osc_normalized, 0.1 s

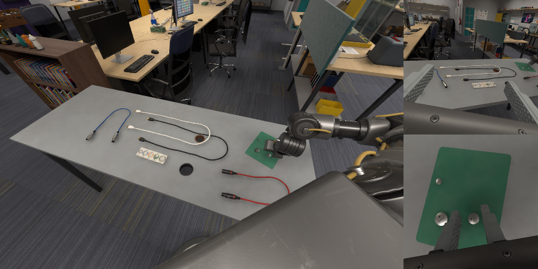R 369 -518 47, 40 -34 -85, -65 -76 0, 32. L 480 460 321, 52 -85 -7, -85 -51 -13, 110. Base. Head -24 49. Camera 122 -32 642, 60 -27 -75, -41 -91 0

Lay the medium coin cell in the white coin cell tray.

[-0.008, -0.002, -0.043, 0.000, 0.000, 0.000, 0.42, 0.000, 0.000, 0.000, 0.000, 0.000, 0.000, -1.00, 0.000, 0.000, 0.000, 0.000, 0.000]
